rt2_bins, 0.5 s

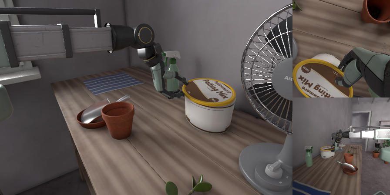R 599 460 134, 82 38 -42, -38 -18 -91, 26, tips 15 26 124, 21 67 125, 5 67 126, -12 68 122. Camera 644 -182 390, -25 88 -41, 97 24 -6

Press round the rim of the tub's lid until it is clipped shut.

0 126 127 138 128 128 128 191 128 130 128 128 128 128 127 126 127 128 126 128
